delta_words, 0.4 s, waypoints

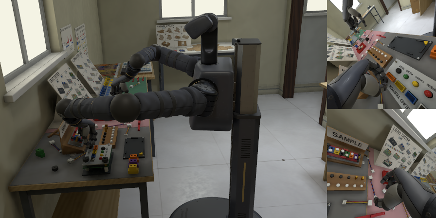R -234 496 1486, 0 100 0, -91 0 41, 29, tips 15 16 124, 15 78 126, 6 43 74, -10 40 66, -22 39 60. L -334 588 1196, 0 100 0, -27 0 -96, 17, tips 15 -32 124, 24 -65 125, 6 -63 125, -10 -40 61, -21 -40 55. Base. Camera 659, -1 35 94, 100 4 0

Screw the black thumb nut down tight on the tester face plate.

R right 0 close 1t500500500i500500500m500499499r500500500l500500500 L right 1 cw 51 close 15t501490497i499505499m500503499r500500497l500499497 B500500500
